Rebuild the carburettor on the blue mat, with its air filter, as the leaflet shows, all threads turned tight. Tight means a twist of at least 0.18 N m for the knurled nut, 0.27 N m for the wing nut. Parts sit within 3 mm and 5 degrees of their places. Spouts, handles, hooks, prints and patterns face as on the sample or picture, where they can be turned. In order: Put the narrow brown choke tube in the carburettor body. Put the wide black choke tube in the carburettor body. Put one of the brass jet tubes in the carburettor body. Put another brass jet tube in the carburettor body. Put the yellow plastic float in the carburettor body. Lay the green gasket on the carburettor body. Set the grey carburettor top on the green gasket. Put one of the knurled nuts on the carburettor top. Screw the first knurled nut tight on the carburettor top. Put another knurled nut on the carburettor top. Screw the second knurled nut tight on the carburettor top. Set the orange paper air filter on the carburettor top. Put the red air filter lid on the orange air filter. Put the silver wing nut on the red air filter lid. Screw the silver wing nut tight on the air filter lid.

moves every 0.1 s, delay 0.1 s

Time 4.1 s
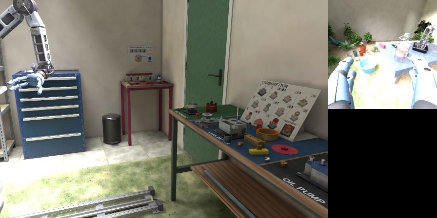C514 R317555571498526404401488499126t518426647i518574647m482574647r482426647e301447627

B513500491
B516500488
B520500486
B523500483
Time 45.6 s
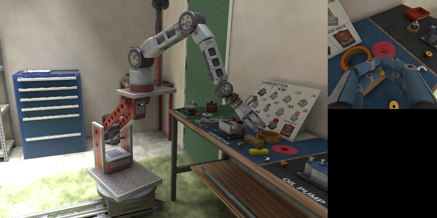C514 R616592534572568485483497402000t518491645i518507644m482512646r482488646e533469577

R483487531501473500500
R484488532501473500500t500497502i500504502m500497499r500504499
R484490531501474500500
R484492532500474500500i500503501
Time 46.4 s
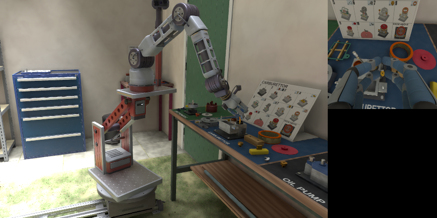C514 R601585562563568537553497415000t518492644i518505643m482512646r482488646e527463576

R493502513500490500500t500497501i500504502m500496499r500503499
hold
Rr500504499
Rt500502500i500497499m500491497r500509497
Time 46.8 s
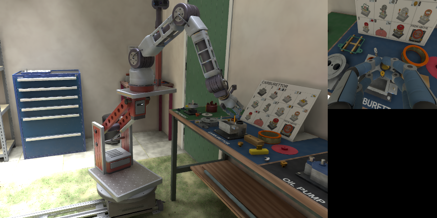C514 R598586566558569544563497422002t518490645i518508645m482512646r482487646e527463576

R500501500t500506498i500492497m500487495r500513495
R500504500t500505498
R501509500i500495497
R501512500t500497501i500504501m500497499r500504499
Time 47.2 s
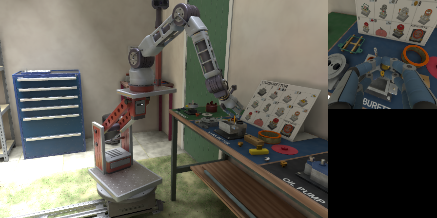C514 R598587566558569544563497422000t518493644i518505644m482511646r482488646e528465575

R500513501
R500513500
R500514500t500502499i500497499m500491496r500509496
R500509499t500506497i500492496m500487494r500513494
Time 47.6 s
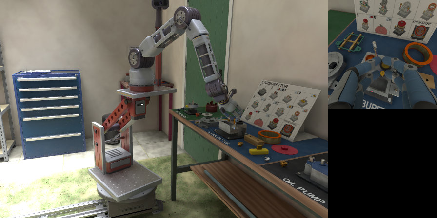C514 R598592567558569544563497422002t518490645i518509645m482512647r482488647e529469573

R500503500t500505498i500493497
Rm500488495
Rt500497502i500504502m500496499r500503499
hold
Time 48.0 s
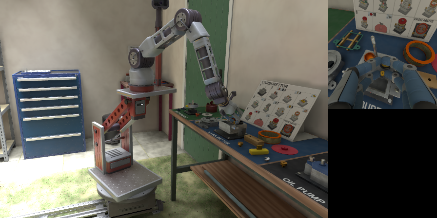C514 R598594567558569544563497422000t518492644i518506643m482512646r482488646e530470573

Rm500496499
Rt500497500i500503501m500498499r500502499
Rt500494501i500506502m500503500r500498500
Rt500493501i500509502m500505500r500495500
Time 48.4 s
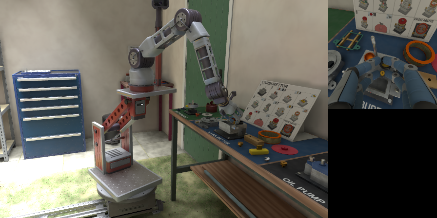C514 R598594567558569544563497422005t518488646i518510645m482513646r482487646e530470573

Ri500507501m500505500r500495500
hold
R500499500t500499500
R500493500
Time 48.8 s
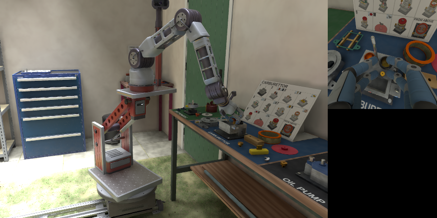C514 R598594567558569544563497422019t518482647i518517647m482518646r482482646e530469573

R500487500
R500489500
hold
R500500500
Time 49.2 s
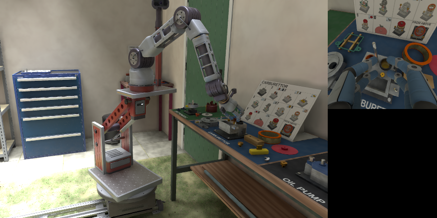C514 R598590567558569544563497422019t518482647i518518647m482518647r482482646e529467574

hold
R500500498501501500500t500498500i500502500m500502500r500499500
R502499489501511500500t500495500i500505500m500505500r500495500
R505499479500523500500t500492500i500508500m500508500r500492500
R506499474499530500500
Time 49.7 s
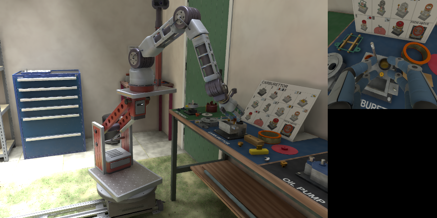C514 R599590563562568539554498416026t518479647i518521647m482521647r482479646e527465574

R506500473500532500500
R506500474500532500500r500499500
R506500475500532500500
R505500476500532500500
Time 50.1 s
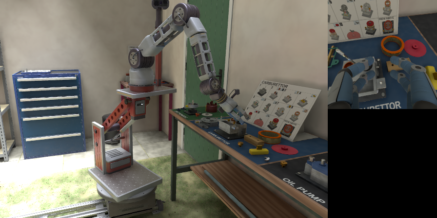C514 R602590552573568508512499401036t518474647i518526647m482526647r482474646e528462577

R505501475499531500500
R507503471499531501500
R507504466500531501500
R507504467500530500500
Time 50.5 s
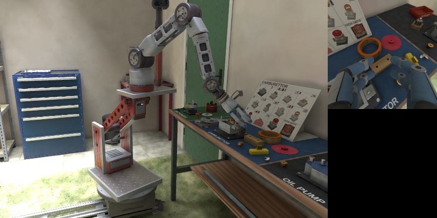C514 R605590539569568476468499405036t518474647i518526647m482526647r482474646e532463582

R506505471499528500500
R505506474499527500500
R505506474499526500500
R506505475499526500500
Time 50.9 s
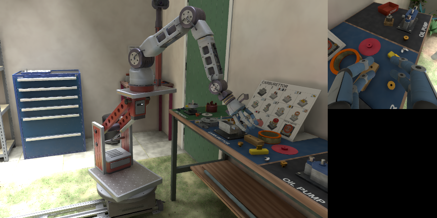C514 R606593526554568451433500426036t518474647i518526647m482526647r482474646e539467585

R506506477499525500500
R505505479499523500500
R505505480500522500500
R505505480500523500500
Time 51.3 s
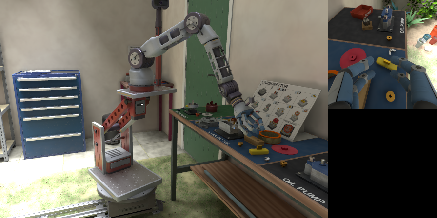C514 R608595517535568436412500452036t518474647i518526647m482526647r482474646e545475587

R505505480500524500500
R504505480500523501500
R504505482500520501500
R503504490500512500500
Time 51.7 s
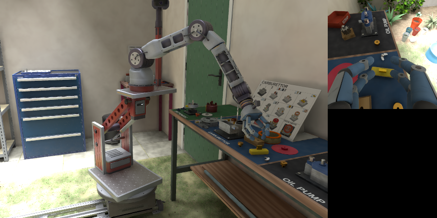C514 R610597508513568428402500483036t518474647i518526647m482526647r482474646e550485587

hold
hold
hold
R500508500
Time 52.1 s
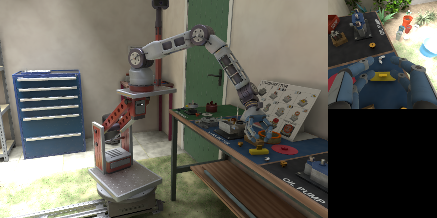C514 R611597506508568427401500490036t518474647i518526647m482526647r482474646e550487587

R500516500500501500500
R500519500
R500515500
R500509500
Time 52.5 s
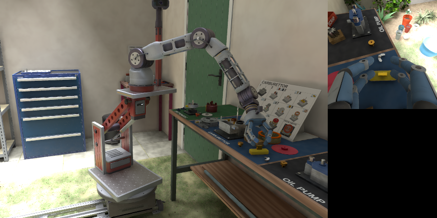C514 R611603506507568427400500490036t518474647i518526647m482526647r482474646e552492586

R500504500
hold
Rt500502500i500498500m500498500r500501500
Rt500505500i500495500m500495500r500505500
Rt500505500i500495500m500492500r500508500
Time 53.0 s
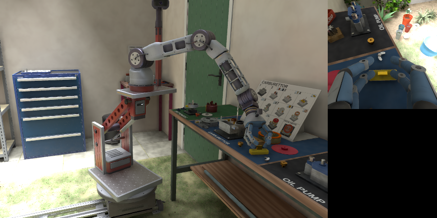C514 R611605506507568427400500490034t518475647i518525647m482525647r482475646e552493586

Rt500505500i500495500m500495500r500505500
Rt500505500i500495500m500495500r500505500
Rt500502500i500498500m500499500r500501500
Rt500503499i500495498m500494498r500506498
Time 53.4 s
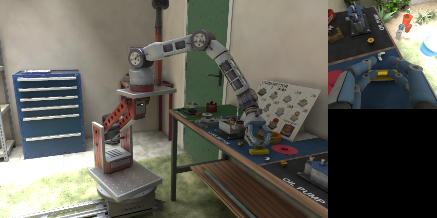C514 R611605506507568427400500490021t518482647i518519647m482519647r482481647e552493586

Rt500507497i500489495m500487495r500513495
Rt500512495i500482493m500481492r500519492
Rm500481492r500519492
Rt500505498i500492497
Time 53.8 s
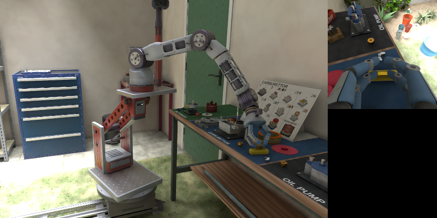C514 R611605506507568427400500490000t518491643i518506641m482517646r482483646e552493586

Rt500499500i500501500m500485495r500514495
R500499500t500493503i500510504m500496499r500504499
R500494500t500492503i500511504m500497499r500503499
R500489500t500499501i500502501m500490497r500510497
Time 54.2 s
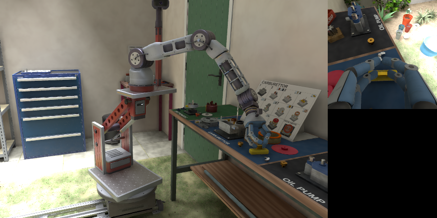C514 R611604506507568427400500490010t518486645i518512644m482518646r482482646e552492586

R500486500t500507497i500490496m500482493r500518493
R500489500t500509496i500488494m500481492r500519492
R500493500i500492496
Rt500502499i500497499m500482493r500518493
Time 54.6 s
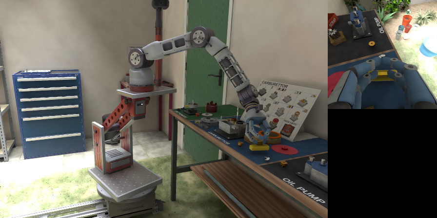C514 R611599506507568427400500490000t518492642i518504641m482517646r482483646e551489587

Rt500495502i500506503m500491497r500509497
Rt500492503i500511504m500497499r500503499
R499499502500498500500t500495502i500507503m500494498r500506498
R497494511500491500500t500503499i500496498m500486495r500514495
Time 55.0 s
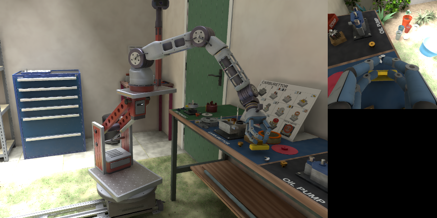C514 R611599507508568427401500489011t518485645i518512644m482518646r482482646e551488587

R495488522500483500500t500509497i500488495m500481493r500519493
R493484529500479500500t500508497
R492485530500478500500t500504498m500481493
R492485528500478500500t500492504i500512506m500498501r500501501
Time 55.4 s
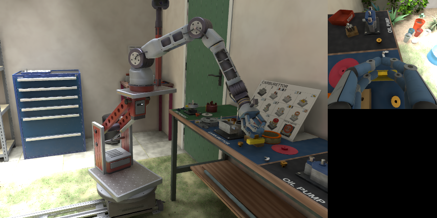C514 R608594517527568432407500463000t518492643i518504641m482517646r482483646e546474589

R493486527500478500500
R493485527500478500500t500494503r500503501
R492485527500478500500i500504501
R492484526500477500500m500496499r500505499
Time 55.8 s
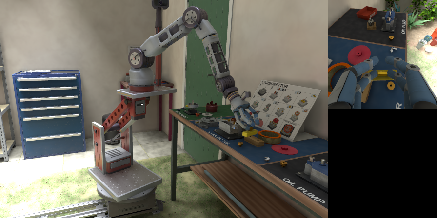C514 R605587529547568443423499436015t518484647i518516647m482519648r482481648e539462590

R492484527500476500500
R491483528500475500500m500495499r500505498
R491483529501475500500m500494498r500505498
R491485529501474500500r500506498
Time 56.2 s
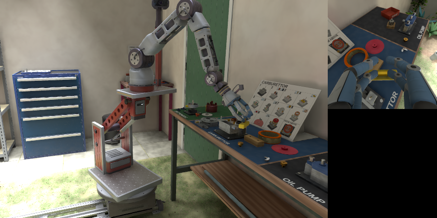C514 R601581541563568462449499414016t518484647i518516647m482519648r482482648e530453590

R491489528500474500500m500493498r500506498
R490493528500474500500m500493498
R491497528500473499500r500507497
R491502527500473499500m500492497
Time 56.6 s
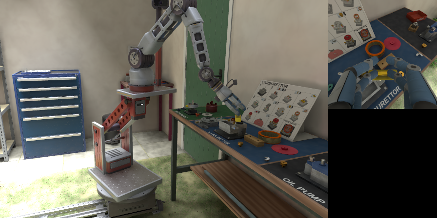C514 R597577554572568487484498401016t518484647i518516647m482518647r482482647e524449588

R491507527500474500500
R490512526500474500500r500508497
R491515525500474500500m500492497
R492516520500478499500r500509497
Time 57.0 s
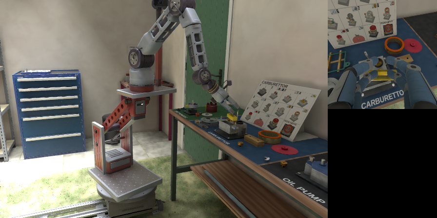C514 R593582566572568514520498402016t518484647i518516647m482518647r482482647e523452582

R495513516500484499500m500491497
R497508508500491500500r500509497
Rm500490497r500510497
hold
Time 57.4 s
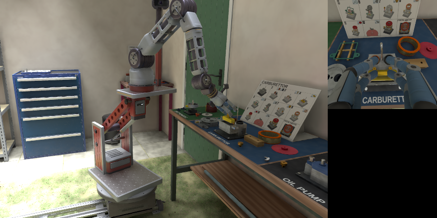C514 R591585570569568524535498406016t518484647i518516647m482518647r482482647e524455580

Rr500511497
R500501500
R500504500m500489496r500511496
R500508500500499501500r500511496
R500510500r500512496
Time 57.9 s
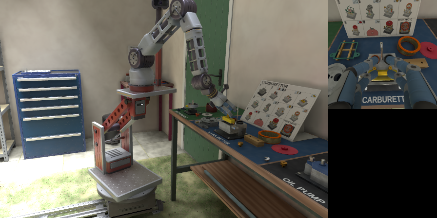C514 R591587570569568524535498406016t518484647i518516647m482518647r482482647e524457579

R500511500m500488496
R500512499
R500513499
R500513500m500487496r500513496
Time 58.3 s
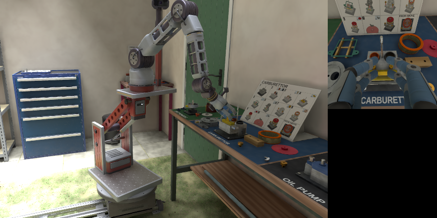C514 R591592570568569525536498407016t518484647i518516647m482518647r482483647e526461577

R500513500m500487495
R500509500r500513495
Rm500486495
Rr500514495
